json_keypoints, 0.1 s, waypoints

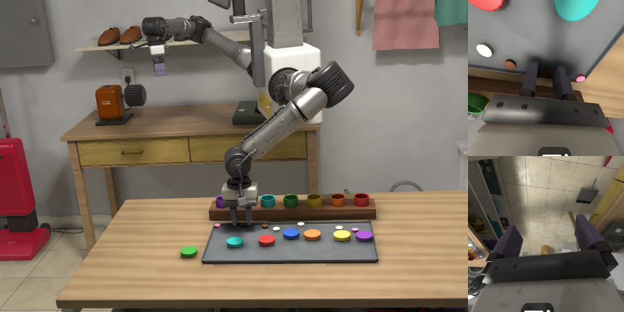R 453 -251 330, 0 0 -100, 0 -100 0, 94. L 306 593 37, 0 0 -100, 96 -29 0, 29. Base. Camera 546 2113 763, -14 -93 -33, -98 18 -8
{"right": {"points": [453.0, -250.9, 450.4, 452.9, -193.9, 330.4, 452.9, -307.9, 330.4]}, "left": {"points": [305.4, 593.3, 157.4, 329.2, 585.9, 37.5, 282.1, 600.3, 37.3]}, "base": [0.0, 0.0, 0.000]}

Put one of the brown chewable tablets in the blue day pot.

{"left": {"points": [306.8, 593.2, 152.4, 327.9, 586.6, 32.4, 285.4, 599.5, 32.4]}, "base": [0.1, 0.0, 0.000]}
